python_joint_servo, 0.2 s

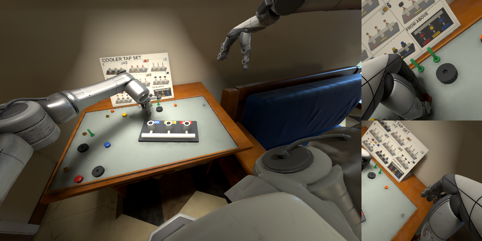R joints 43 128 -25 127 111 -56 33, 467 -464 338, 0 0 -100, 100 0 0, 104, tips 9 -10 133, 25 112 135, 7 113 135, -11 113 131. L joints 88 15 -78 59 -119 60 -126, 714 -150 26, 0 0 -100, -96 27 0, 7, tips 16 -33 134, 17 -66 136, 7 -47 80, -11 -43 71. Torso joints 625. Base. Camera 126 -43 507, 62 -35 -70, -49 -87 0
right.servo_j([0.751, 2.242, -0.436, 2.215, 1.933, -0.974, 0.573])
right.gripper.move(0.104)
right.move_thumb(0.009, -0.010, 0.133)
right.move_index(0.025, 0.112, 0.135)
right.move_middle(0.007, 0.113, 0.135)
right.move_ring(-0.011, 0.113, 0.131)
left.servo_j([1.538, 0.266, -1.355, 1.032, -2.075, 1.049, -2.191])
left.gripper.move(0.007)
left.move_thumb(0.016, -0.033, 0.134)
left.move_index(0.017, -0.066, 0.136)
left.move_middle(0.007, -0.047, 0.080)
left.move_ring(-0.011, -0.043, 0.071)
torso.move(0.625)
base.move(0.000, 0.000, 0.000)

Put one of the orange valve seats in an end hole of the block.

right.servo_j([0.752, 2.243, -0.436, 2.216, 1.933, -0.974, 0.573])
left.servo_j([1.551, 0.281, -1.352, 1.060, -2.068, 1.065, -2.181])
left.gripper.move(0.000)
left.move_thumb(0.017, -0.044, 0.130)
left.move_index(0.019, -0.056, 0.132)
left.move_middle(0.007, -0.047, 0.076)
left.move_ring(-0.011, -0.043, 0.068)
